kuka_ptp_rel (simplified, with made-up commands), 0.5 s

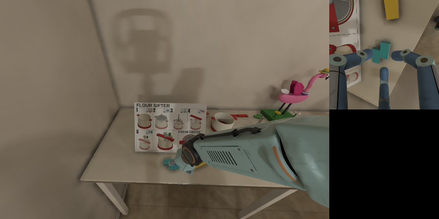R joints -21 -2 135 -15 18 -127, 353 134 88, 32 10 -94, -89 36 -27, 36, tips 0 -31 145, 21 12 144, -21 12 144. Torso joints 215. Base. Camera 63 210 628, 80 0 -59, 0 -100 0

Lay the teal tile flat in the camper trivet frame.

PTP_REL {A1 -0.31, A2 1.48, A3 2.06, A4 13.03, A5 -7.90, A6 -7.79}
GRIP(53.2)
SET_thumb({thumb_x 0.0, thumb_y -11.4, thumb_z 3.7})
SET_index({index_x 16.6, index_y 9.9, index_z 5.2})
SET_middle({middle_x -16.6, middle_y 9.9, middle_z 5.2})
